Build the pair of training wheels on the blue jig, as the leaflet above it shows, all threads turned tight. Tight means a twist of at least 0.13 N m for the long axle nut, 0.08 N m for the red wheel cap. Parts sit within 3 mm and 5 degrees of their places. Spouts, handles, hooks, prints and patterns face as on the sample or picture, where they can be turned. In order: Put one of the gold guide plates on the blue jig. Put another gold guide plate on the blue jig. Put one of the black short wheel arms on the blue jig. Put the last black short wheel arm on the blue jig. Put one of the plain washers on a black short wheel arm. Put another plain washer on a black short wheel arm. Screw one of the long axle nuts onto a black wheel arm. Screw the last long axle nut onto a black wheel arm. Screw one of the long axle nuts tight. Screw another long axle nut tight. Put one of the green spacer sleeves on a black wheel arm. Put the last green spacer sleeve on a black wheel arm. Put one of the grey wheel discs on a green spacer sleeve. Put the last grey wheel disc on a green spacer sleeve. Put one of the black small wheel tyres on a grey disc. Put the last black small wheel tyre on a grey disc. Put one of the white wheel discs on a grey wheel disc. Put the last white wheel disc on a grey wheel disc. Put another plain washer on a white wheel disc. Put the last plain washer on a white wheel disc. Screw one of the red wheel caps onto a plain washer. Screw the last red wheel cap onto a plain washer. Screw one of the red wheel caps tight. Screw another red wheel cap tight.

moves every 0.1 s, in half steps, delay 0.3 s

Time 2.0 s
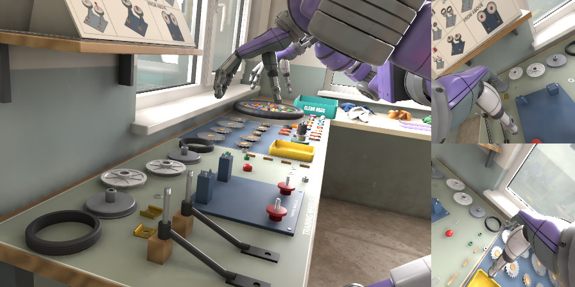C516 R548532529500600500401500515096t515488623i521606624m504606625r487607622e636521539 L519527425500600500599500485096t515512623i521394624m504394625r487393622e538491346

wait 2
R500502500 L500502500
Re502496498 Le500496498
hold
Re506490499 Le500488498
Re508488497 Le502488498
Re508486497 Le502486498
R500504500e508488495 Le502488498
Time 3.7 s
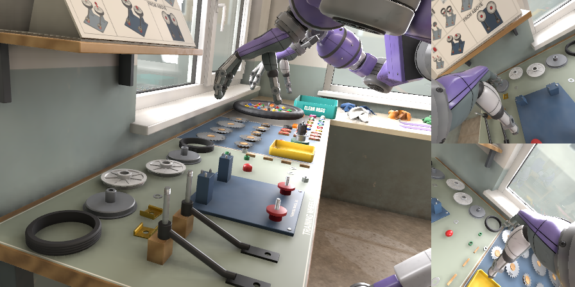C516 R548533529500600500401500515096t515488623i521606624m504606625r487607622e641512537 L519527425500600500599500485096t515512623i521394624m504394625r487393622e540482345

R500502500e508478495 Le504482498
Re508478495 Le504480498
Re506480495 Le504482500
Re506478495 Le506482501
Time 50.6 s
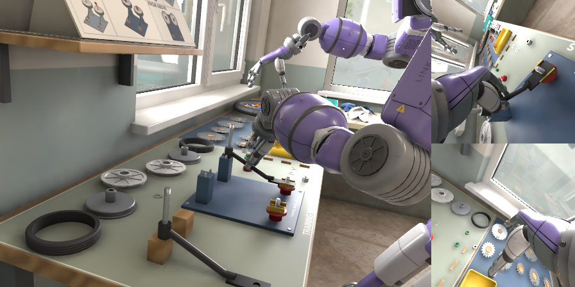C516 R547533540500600500406500533096t515488623i521606624m504606625r487607622e644493525 L529574457461591517468504405011t514466624i524441626m506440625r490457556e561537358

L475454422i500493500r500503506e490482435
L470466405498500502500r500502506
L468480401t501501500r500501505
L465486399498500500500
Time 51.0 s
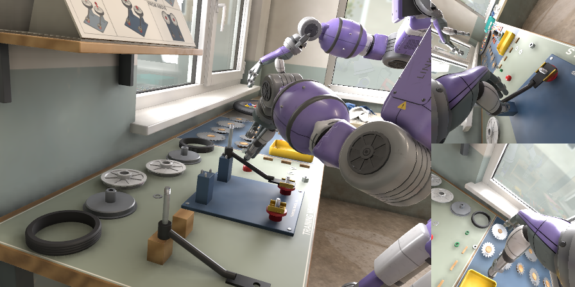C516 R547532540500600500406500533096t515488623i521606624m504606625r487607622e644493525 L527564450461590517468504405023t514472624i523434626m506434625r490458559e559534349

L465492397r500500502
L467496399498500500500
L465500399
L465506399498502500500e509438422
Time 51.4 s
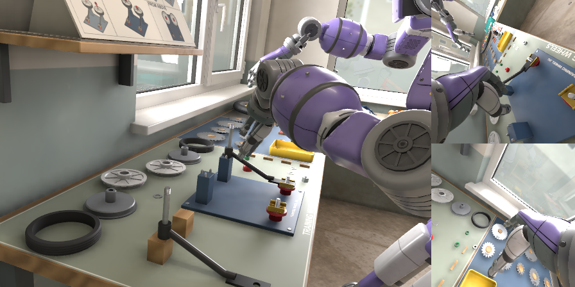C516 R547533540500600500406500533096t515488623i521606624m504606625r487607622e644493525 L521559430460590516468503405027t515474624i523432626m506433625r490460565e557528334

L465510399
L465514399498500500500
L465520399
L466524401498500500500
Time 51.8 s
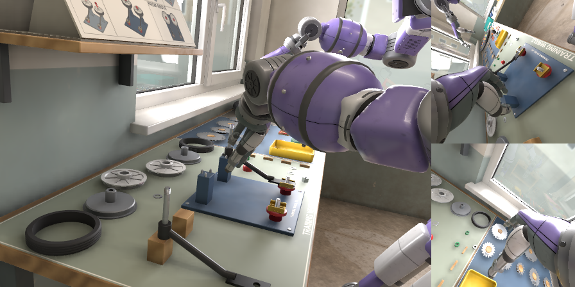C516 R547532540500600500406500533096t515488623i521606624m504606625r487607622e644493525 L513560405461591516467502406027t515474624i523432626m506433625r490460566e559511311

L466530403
L468536409498500502500
L474544426
L483546446
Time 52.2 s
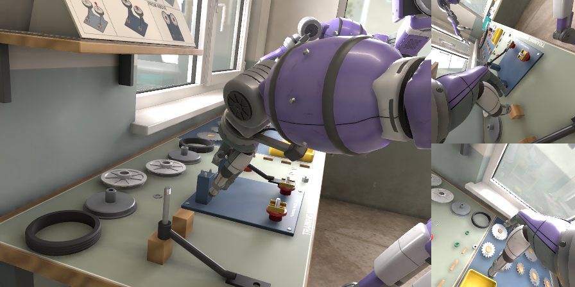C516 R547532540500600500406500533096t515488623i521606624m504606625r487607622e644493525 L506564383461591515467501406027t515474624i523432626m506433625r490460566e561499301

L491542469
L497532488498500500500
L500518498
hold
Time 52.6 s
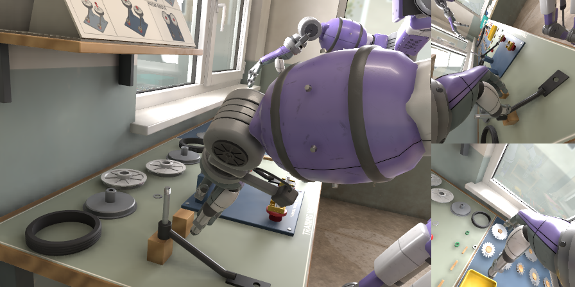C516 R547532540500600500406500533096t515488623i521606624m504606625r487607622e644493525 L501573369460590514467500405027t515474624i523432626m506433625r490460566e564500301

hold
hold
L500514502
L498528502
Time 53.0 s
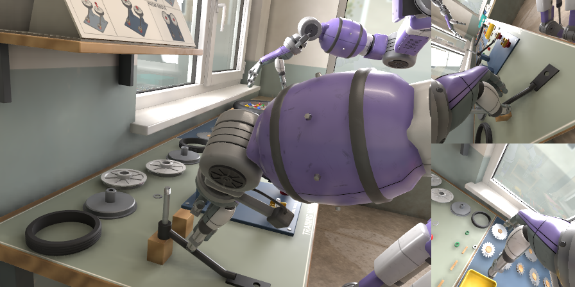C516 R547532540500600500406500533096t515488623i521606624m504606625r487607622e644493525 L501576368460591514467500406027t515474624i523432626m506433625r490460566e564502302

L498528500
L500524500500502500500
L502514500
hold
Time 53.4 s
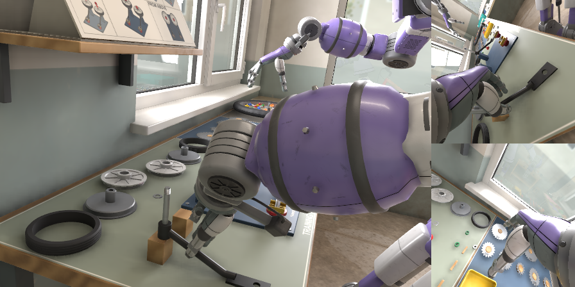C516 R547532540500600500406500533096t515488623i521606624m504606625r487607622e644493525 L500580368460591514467500406027t515474624i523432626m506433625r490460566e564504303

hold
L500500500
Lt500497500i500504499m500502500
Lt500495500i500506499m500504500
hold
Lt500496500i500504500m500504500
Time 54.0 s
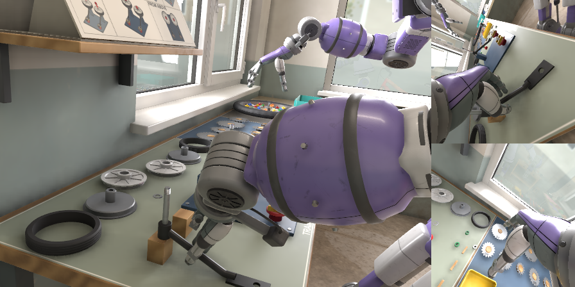C516 R547532540500600500406500533096t515488623i521606624m504606625r487607622e644493525 L500582368460591514466500406027t515474624i523432626m506433625r490460566e564506305

Lt500496500i500503500m500504500
Lt500496500i500503500m500504500
Lt500496500i500504500m500504500
Lt500496500m500504500
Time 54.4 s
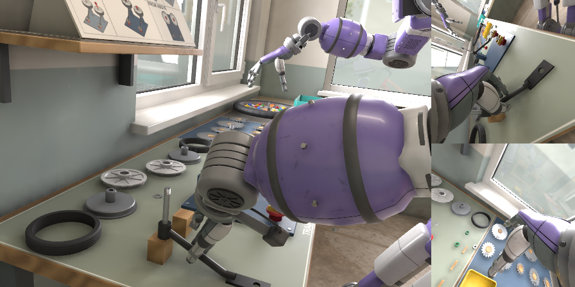C516 R547532540500600500406500533096t515488623i521606624m504606625r487607622e644493525 L500582368460591514466500406017t515469624i524438625m506437625r490460566e564506305

Lt500501500m500505500
Lt500495498m500501499
Lt501487495i499504498m499504497r500500498
Lt502479492i499507497m499506496r500500497
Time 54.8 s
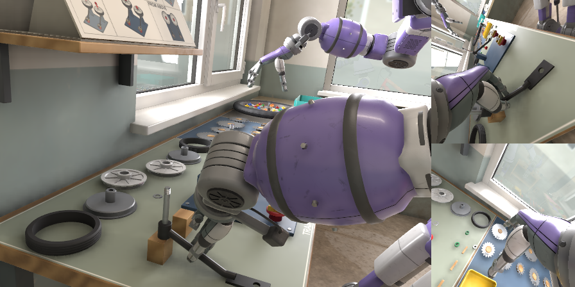C516 R547532540500600500406500533096t515488623i521606624m504606625r487607622e644493525 L500582368460591514466500406010t515466625i524441625m507441625r490460566e564506305

L500498500i498508497m499508496r500500497
L500486500r500500497
L500476500i498509497r500500497
L500474500t501483494r500500497
L500476500r500500497
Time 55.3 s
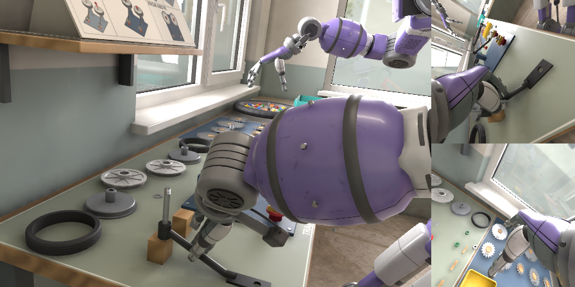C516 R547532540500600500406500533096t515488623i521606624m504606625r487607622e644493525 L500583368460591514466500406007t515464623i524442625m506442625r490460563e564506305

L500484500
Lr500499498
hold
hold
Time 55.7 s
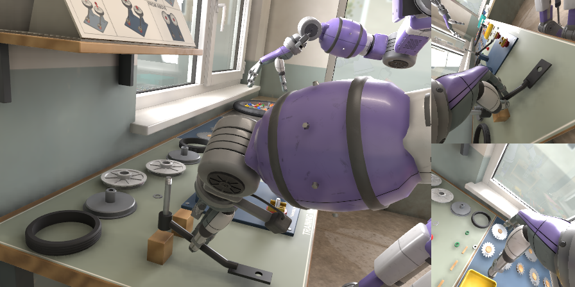C516 R547532540500600500406500533096t515488623i521606624m504606625r487607622e644493525 L500578368460591514467500406007t515463624i523441625m506442625r490460559e564503303

L505482516r500499499
L511466535
L519456560500502500500
L527456581500502498500r499499499
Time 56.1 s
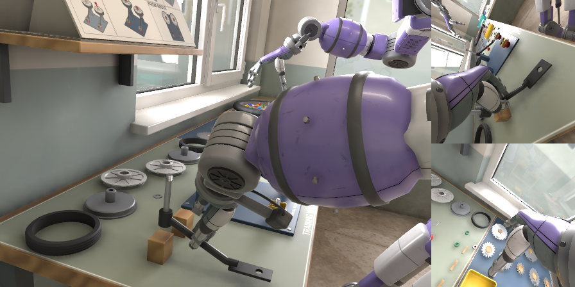C516 R547532540500600500406500533096t515488623i521606624m504606625r487607622e644493525 L501577368460591514467500406007t515463624i523441625m506442625r490459557e564503302

L530460593502504498500
L532466599502504498500
L530474599502504498500
L531480601502504498500
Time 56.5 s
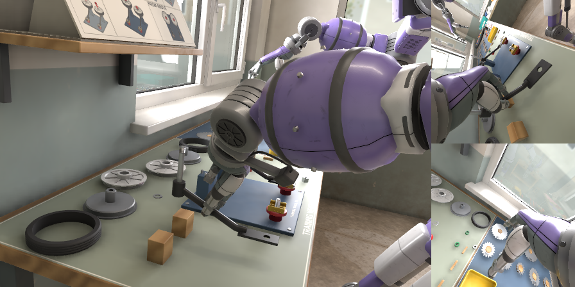C516 R547532540500600500406500533096t515488623i521606624m504606625r487607622e644493525 L506567386461591515465500406007t515463624i523441625m506442625r489457556e560503304

L531490603502504498500
L530498597
L525504582500502498500
L521510564
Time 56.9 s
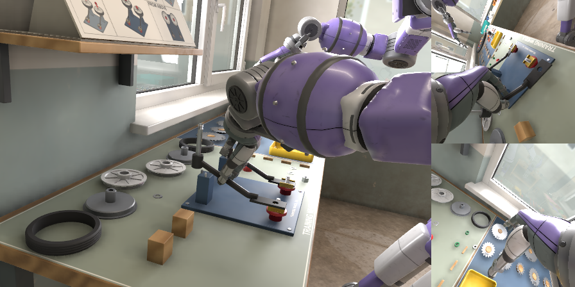C516 R547532540500600500406500533096t515488623i521606624m504606625r487607622e644493525 L512563407463591517462501407007t515463624i523441625m506442625r489457556e556514316

L511516537
L507520517
L502512504
hold
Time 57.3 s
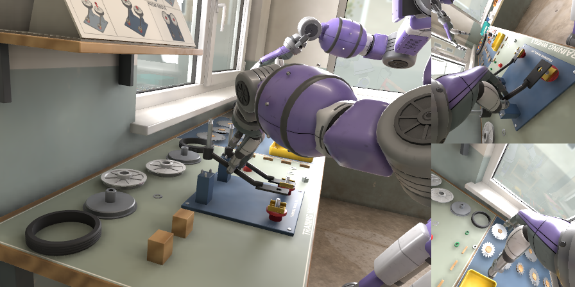C516 R547532540500600500406500533096t515488623i521606624m504606625r487607622e644493525 L516566421464592517462502408007t515463624i523441625m506442625r489457556e555522327

Lt500483494i499510496
hold
hold
L502504500500502502500
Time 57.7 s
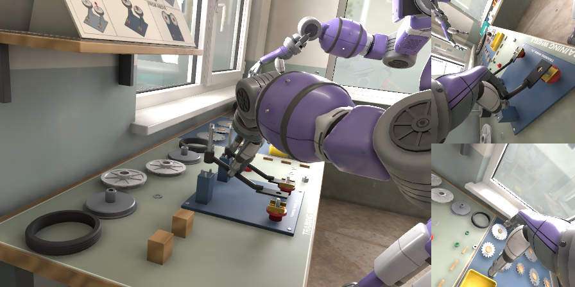C516 R547532540500600500406500533096t515488623i521606624m504606625r487607622e644493525 L516567422464592517462502408007t515463624i523441625m506442625r489457556e555523327

L504508498
L504510498
L500510500
L500508500
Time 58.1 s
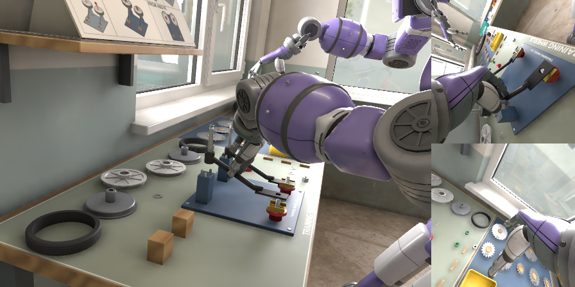C516 R547532540500600500406500533096t515488623i521606624m504606625r487607622e644493525 L516568422463591517461501408007t514464624i524442625m506442625r489457556e555523327

L500506500
L500504500
hold
hold
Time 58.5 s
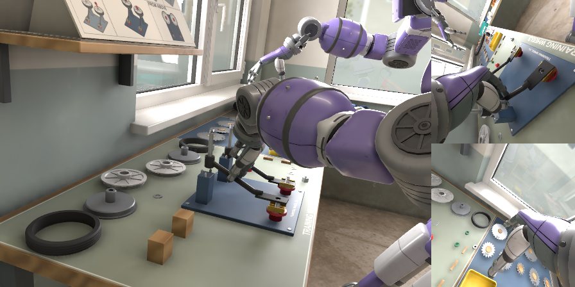C516 R547532540500600500406500533096t515488623i521606624m504606625r487607622e644493525 L517570422463591517461501408007t514464624i524442625m506442625r489457556e556524327

hold
L502498504
L503498508
L503500508
L503500506
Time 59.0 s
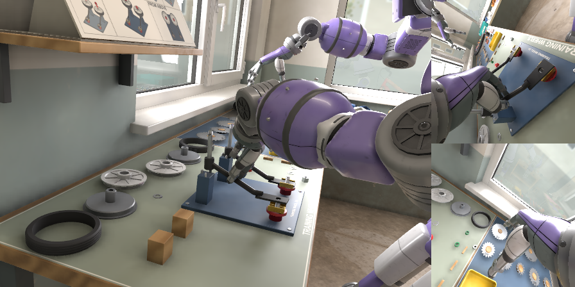C516 R547532540500600500406500533096t515488623i521606624m504606625r487607622e644493525 L517571422463591517461501408007t514464624i524442625m506442625r489457556e556524328

L502498502
L500498500
hold
hold
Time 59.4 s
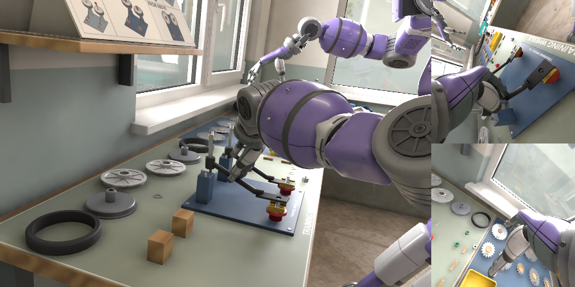C516 R547532540500600500406500533096t515488623i521606624m504606625r487607622e644493525 L517571424463591517461501408007t514464624i524443625m506442625r489457556e556524329

L500498498
Lt502482493i498508497
hold
hold
L502500502
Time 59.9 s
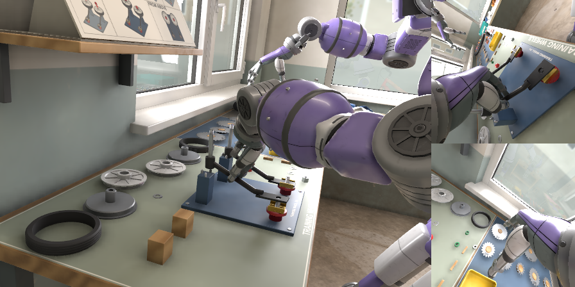C516 R547532540500600500406500533096t515488623i521606624m504606625r487607622e644493525 L517571423463591517461501408007t514464624i524443625m506442625r489457556e556524329

L501500506
L501498506
L502498504
hold
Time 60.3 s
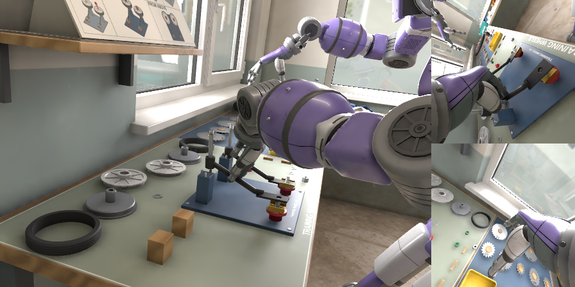C516 R547532540500600500406500533096t515488623i521606624m504606625r487607622e644493525 L517571424463591517461501408007t514464624i523442625m506442625r489457556e556525329

hold
hold
hold
hold
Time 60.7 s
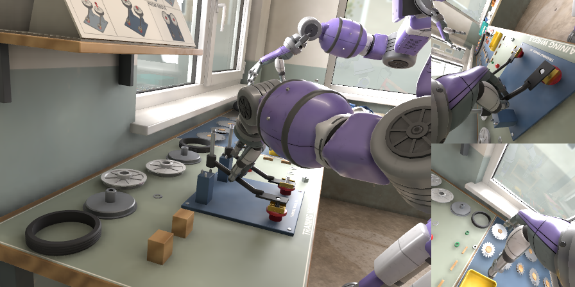C516 R547532540500600500406500533096t515488623i521606624m504606625r487607622e644493525 L517571424463591517461501408007t514464624i523442625m506442625r489457556e556525329

L499506490502492502500
L497512484502484504500
L497516488502486504500
L500516496
L500512500t503483494i499509497m500509496
hold
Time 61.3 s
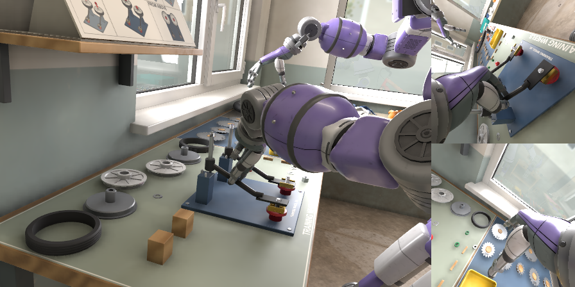C516 R547532540500600500406500533096t515488623i521606624m504606625r487607622e644493525 L517572423461591516466502406007t514464624i523442625m506442625r489457556e559525328

hold
hold
Lt501491497i499505498m500504498
L500502500498502500500t499500500i499500500m499500500
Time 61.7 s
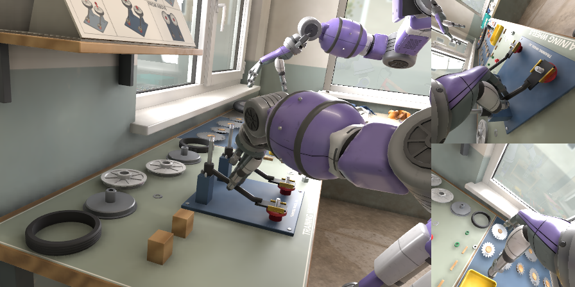C516 R547532540500600500406500533096t515488623i521606624m504606625r487607622e644493525 L517574422459590515469502405007t515464624i523442625m506442625r489457556e560526328

Lt500501500i500499500m500499500
L500498500500500500500t500501500i500498500m500498500
L500484500t500502500i500498500m500498500
L500470500t500502500i500497500m500497500
L500466500t500506500i500495500m500495500r500501504
L500468500i501495500m500495500r500501505
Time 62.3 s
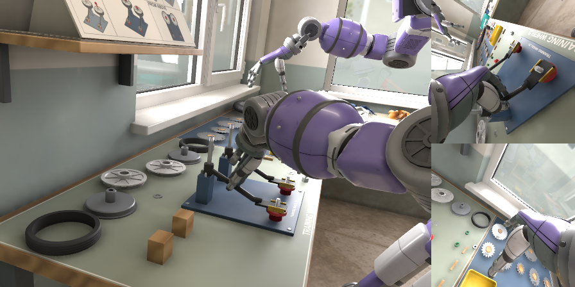C516 R547533540500600500406500533096t515488623i521606624m504606625r487607622e644493525 L517574422459590515468501405011t514466624i523440625m506440625r489457556e560526328

L500480500t501504500r501501505
L500492500t501502500i500498500r501501505
Lr500501505
Lr500501504
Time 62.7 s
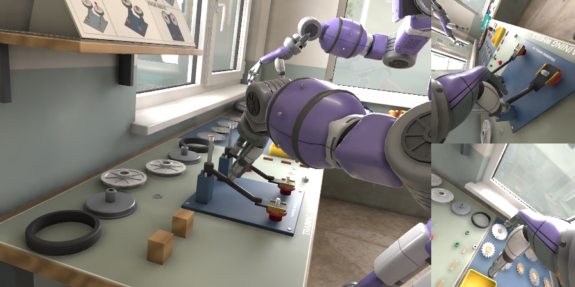C516 R547532540500600500406500533096t515488623i521606624m504606625r487607622e644493525 L517568422459590515468501405021t514471624i523436625m506435625r489458559e558525327

Lt500501500
Lt500505501i500494502m500503498
Lt499516502i498481503m499515486
Lt500529501i497469501m499521470
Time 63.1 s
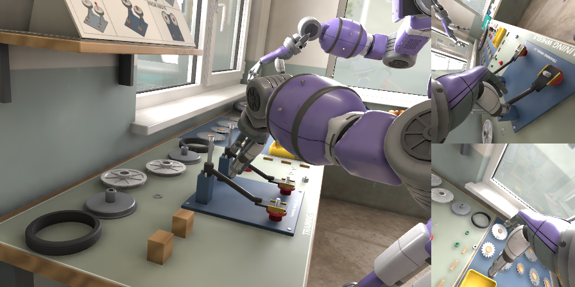C516 R547532540500600500406500533096t515488623i521606624m504606625r487607622e644493525 L517567422459590515468501405024t515473624i523434625m506434625r490460566e558524327

Lt500532498i495469497m500517460
Lt501524497i494481496m501507467
Li495492497m501502484
Lm501501494
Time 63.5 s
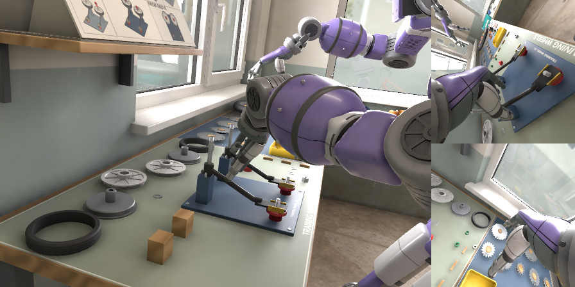C516 R547532540500600500406500533096t515488623i521606624m504606625r487607622e644493525 L517567422459590515468501405049t515494626i521407628m505453601r490460566e558524327

Lm500500497
hold
Ri499500500m500493500r500499500
Ri497500500m500467494r500480501 Lm500500499
Ri495500500m501445473r501448487
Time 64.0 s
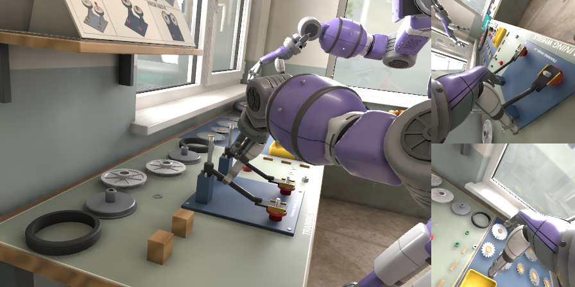C516 R547532540500600500406500533096t515488623i521606624m504606625r487607622e644493525 L517567422459590515468501405072t515512623i515395624m506457575r490460566e558524327

Ri495500500m502450457r502438457
Rm502473461r502459447
hold
Rm500498493r501499487
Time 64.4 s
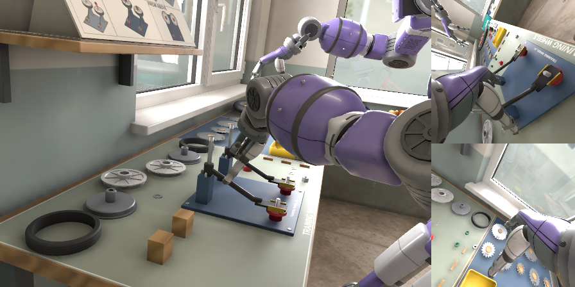C516 R547532540500600500406500533079t515488623i517605624m505559608r488566616e644493525 L517567422459590515468501405072t516512623i515395624m506457574r490460566e558524327

Rm500500495r501500495
hold
hold
hold
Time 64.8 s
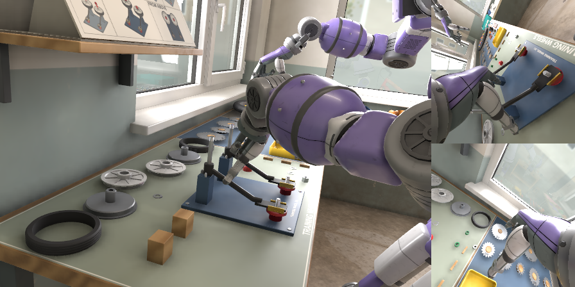C516 R547532540500600500406500533072t515488623i515605624m506543578r490540569e644493525 L517567422459590515468501405072t516512623i515395624m506457574r490460566e558524327

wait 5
R502484496t500504501i500490502 L498484500500496498500t500491502i500510502
R505470488500498500500t500510501i500484501 L496464502498492496500t500485501i500515501e495504508
R513476469500496500500t500511501i500484496 L484446505497488494500t500485499i500515496
R518494449500496500500t500511500i500488490 L471442508497482490500t500489495i500512491
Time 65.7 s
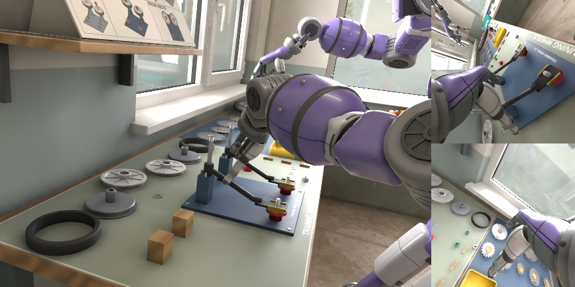C516 R547532540500600500406500533072t515488623i515605624m506544575r491540566e644493525 L517567422460590515468501405071t516512623i515395624m506457574r490460566e558524327

R524516434500494500500t500510495i501489484 L453450512497478488500t499491489i500511483
R528534428500492500500t500512487i501490487 L436468517497478486500t500489484i501511487
R530546428500492500500t500512484i501490493 L428484518497476486500t500490487i501510492
R528552432498490500500t500510487i500497498 L430500518497474486500t501489492i501503498
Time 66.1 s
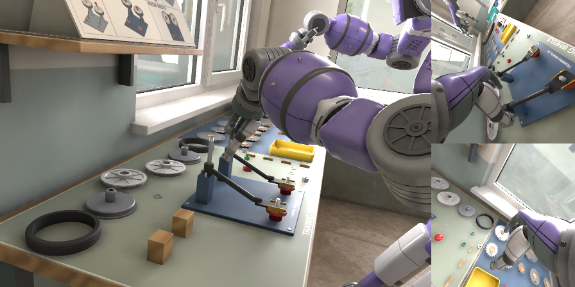C516 R551530530500600500405500530044t515504624i515581615m506544575r491540566e648495522 L511555423465593508481501402040t516492619i515418615m506457574r490460566e552525332

R526558432498490500500t501511494i501496500 L432512516499474486500t501495498i501504500
R526560436500490498500t500505499i501494498m500500499r500501499 L435518514501476486500t501496499
R525566440500488498500t500501499i500498500 L437524515501474488500t500498500i500503500
R525570444500488500500t501502499i500499500 L439532513501474488500t500498500
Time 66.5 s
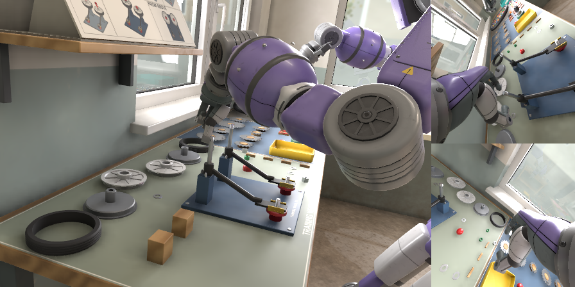C516 R557539516500600500403500524027t516517608i516573608m506544575r491540566e654501516 L498553426474596501498500400024t516480606i517426607m506457574r490460566e546524340

R522574450498490500500t501502499i500499500 L445542513501474486500t500501500i500502499
R518576455498490500500t501509497i502490496m500500498r500500499 L449548512501476486500t500497499i501506498m500500498r500500498
R515582461500492500500t500501500i500501500m500500501r500500501 L455558510503474486500t500499500i500501500m501500500r500500501
R515584467500492500500m500500501 L463566507503474488500i500498501m500500501r500500501
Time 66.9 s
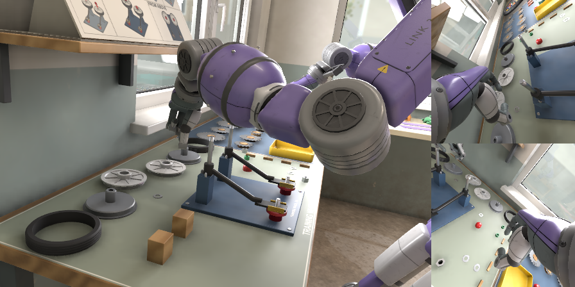C516 R562553504500600500401500516021t517522606i517570607m506544574r491541565e660507508 L485560429484599498516501401019t517477606i517429607m506457574r490460566e541524350

R512582475500492500500 L474570504503478490500m500500501
R510580483500494500500 L482572502505480492500
R505570490 L490564501505486494500
R503558494 L496552500502492496500
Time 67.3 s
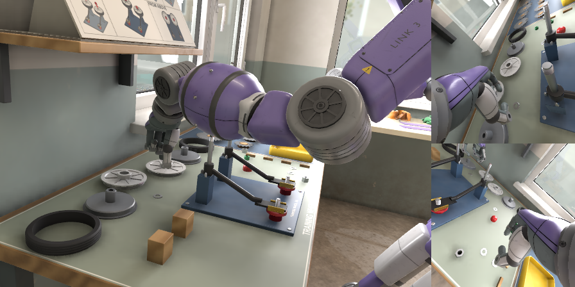C516 R566573495500600500400500509018t517524606i517570607m506544574r490541566e663514499 L476575431497600498536500407018t517476606i517430607m506457574r490460566e539524361

R500538500 L498534500500496498500
R500526500 L500524500500498500500
R500512500
L502504500
